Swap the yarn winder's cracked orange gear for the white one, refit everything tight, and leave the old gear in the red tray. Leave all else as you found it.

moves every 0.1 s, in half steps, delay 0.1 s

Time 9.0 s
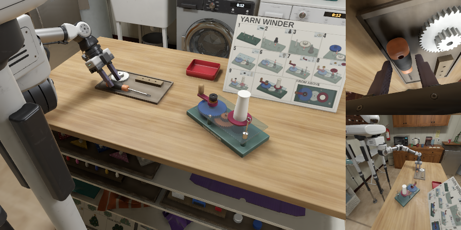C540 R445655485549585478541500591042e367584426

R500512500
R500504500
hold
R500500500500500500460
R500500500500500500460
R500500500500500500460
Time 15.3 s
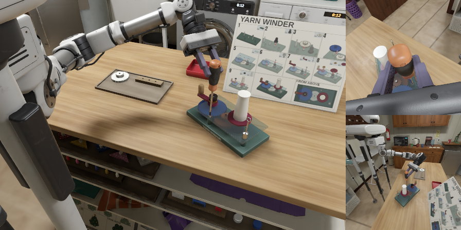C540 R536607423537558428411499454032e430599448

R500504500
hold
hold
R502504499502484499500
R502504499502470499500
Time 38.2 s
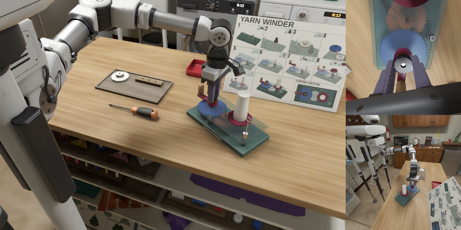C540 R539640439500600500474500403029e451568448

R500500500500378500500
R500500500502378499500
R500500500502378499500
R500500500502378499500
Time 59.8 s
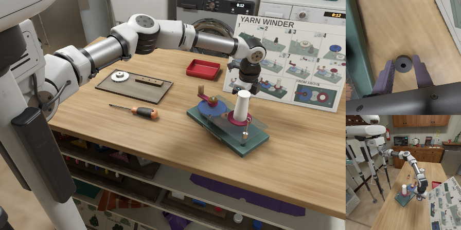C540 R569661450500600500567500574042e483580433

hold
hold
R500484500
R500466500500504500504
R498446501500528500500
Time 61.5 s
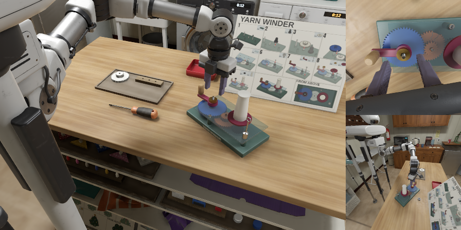C540 R539633439500600500574500433046e450561446

hold
R502530499500500500496
R500554500
R500550500498498501500
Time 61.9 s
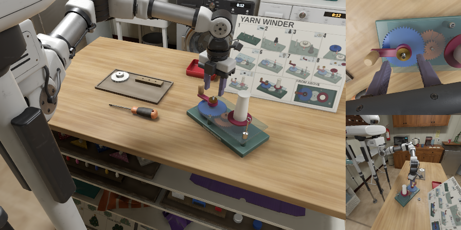C540 R539637439500600500574500433046e451563447

R500530500
R500514500
hold
hold
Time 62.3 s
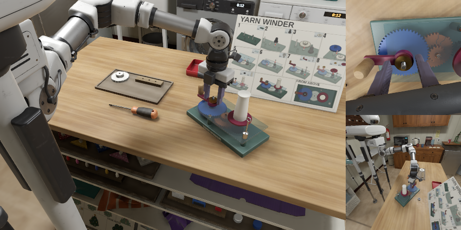C540 R539643439500600500575500433042e451566447

R500500500500500500475
hold
hold
hold
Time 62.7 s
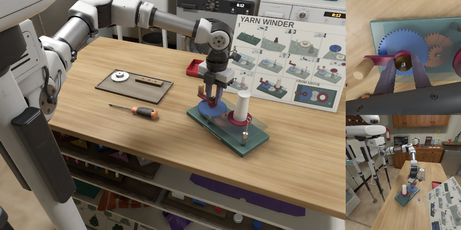C540 R539643439500600500575500433028e451566447

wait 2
R500472500
R499446496
R486450479
R472472456
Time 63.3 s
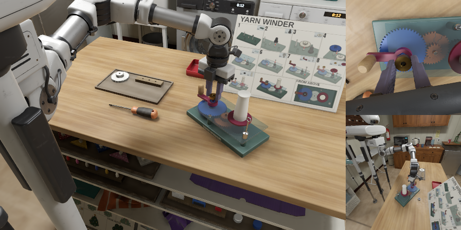C540 R539636438500600500575500433028e450561446

R457494433e472488503
R449508418
R446526415
R447542419
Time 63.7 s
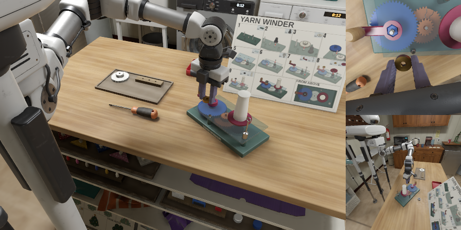C540 R528636421500600500575500433028e444559447

R457564433
R467580447
R479584466
R490576484
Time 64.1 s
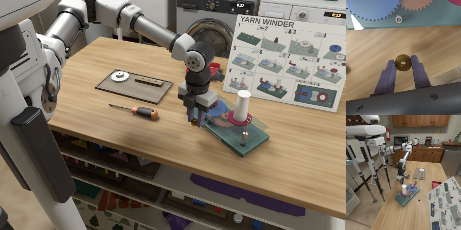C540 R521650410500600500575500433028e444565448

R497558495
R499540498
R500520500
hold
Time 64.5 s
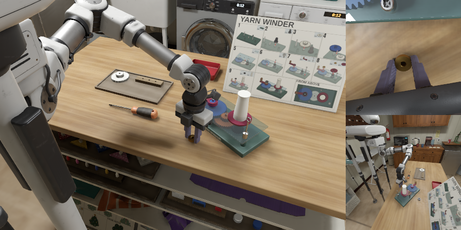C540 R521661409500600499575500433028e446570449

hold
R500502500500500500515
hold
hold
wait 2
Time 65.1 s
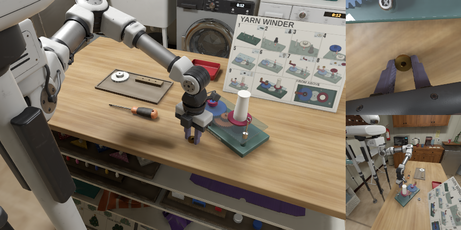C540 R520661409500600500575500433042e446570449

hold
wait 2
R500490500
R501476502500496500512
R501454504500478500500
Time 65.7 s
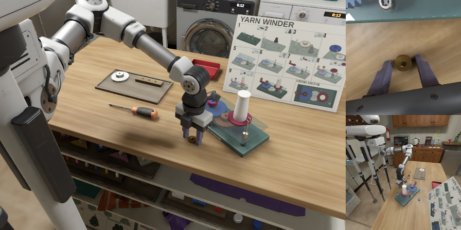C540 R521659409500600500575500434042e446568449

R504436507500454500500
R514414523501430502500
R527404540501414502500
R542412563500408500500
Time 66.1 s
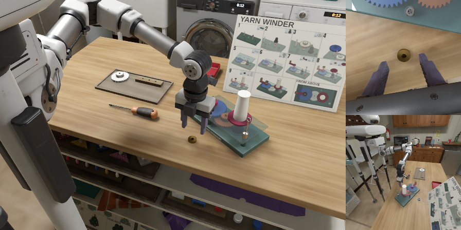C540 R523645412500600500595500467054e443559447

R551434582500408500500
R558460592500410500500
R559480592502414499500
R547498575502430499500
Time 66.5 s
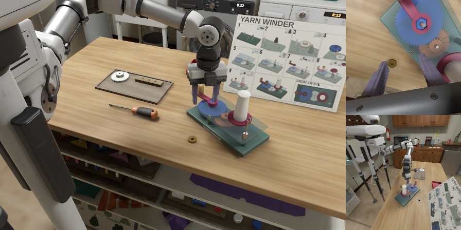C540 R534632430500600499594500534054e448555445

R532510550502452499500
R515512525502476499500
R504506509500492500500
hold
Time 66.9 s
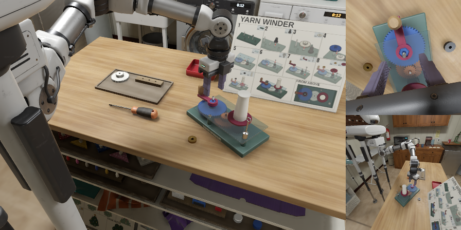C540 R539633439500600500580500561054e451556445

hold
R502514499502500499496
R502530499
R501542498
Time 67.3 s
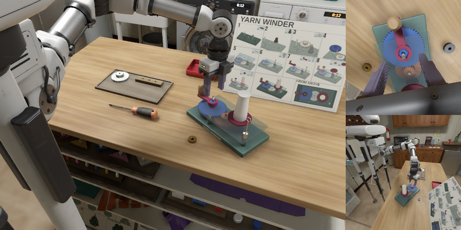C540 R539635439500600500579500561054e452557445

R499544498
R500540500e503526505
R500532500e501520504
R500518500e501512502
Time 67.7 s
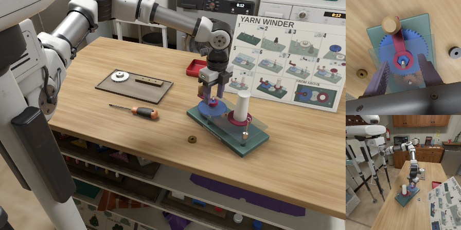C540 R540644439500600500579500561050e453562446

R500506500
hold
R500500500502500499474
hold
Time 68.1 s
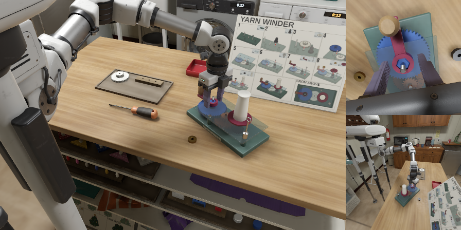C540 R540646439500600501579499561050e453562446

R500500500500500500500
hold
hold
hold
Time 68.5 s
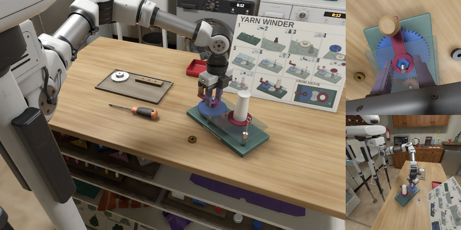C540 R540646439500600501579499561035e453562446

hold
hold
R500486500
R500468500
R500452500
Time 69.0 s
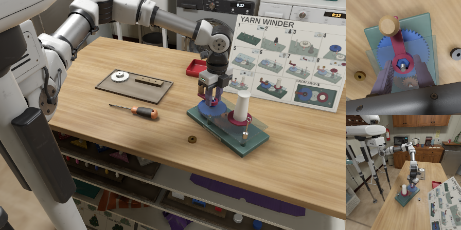C540 R540641439500600501579499561035e452561446

R496446499
R479458489
R457476478
R434496468
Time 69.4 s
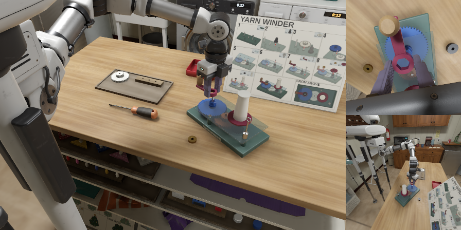C540 R533634436501600501579499561035e447555445

R419510461
R417528460
R422546463
R436566467
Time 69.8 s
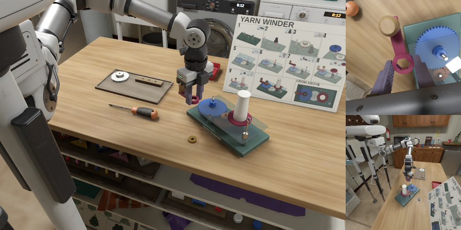C540 R518639428501600501579499561035e434553446

R452580475
R472580487
R486572493
R495556497
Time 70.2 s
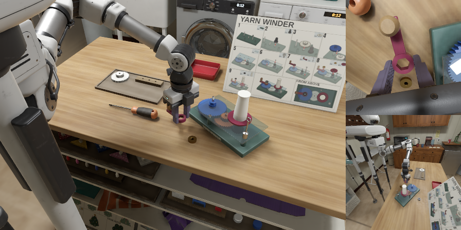C540 R511656425500600501579500561035e432559448

R500540500
R501520502
hold
R500504500
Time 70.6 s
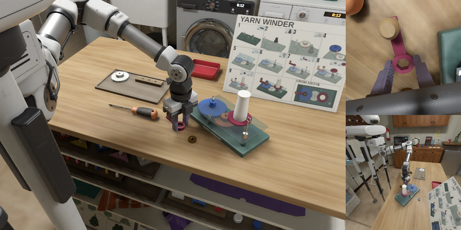C540 R511661425500600501579499561035e434562449

hold
R500504500500500500515
hold
hold
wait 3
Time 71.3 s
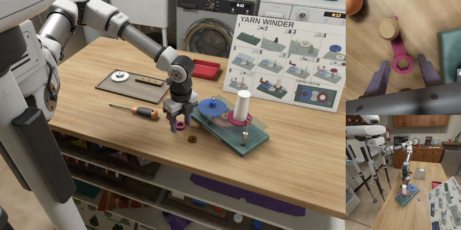C540 R511661425500600501579499561050e434563449

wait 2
R500486500
R500470500500500500508
R500448500
R504430499
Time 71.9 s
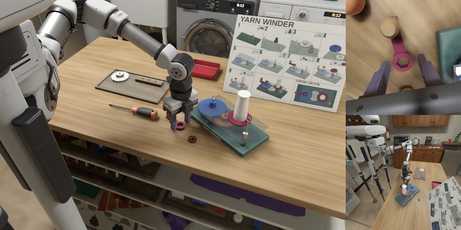C540 R511657425500600501579499561050e432559448

R512406497
R521392494e491466490
R537388490e507488496
R553394488
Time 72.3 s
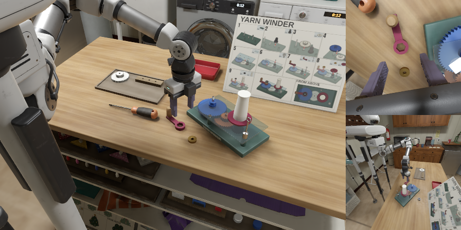C540 R514636424500600501579499561058e431552446

R571406485e556486491
R586420481e575506495
R600438478e594510489
R609456475
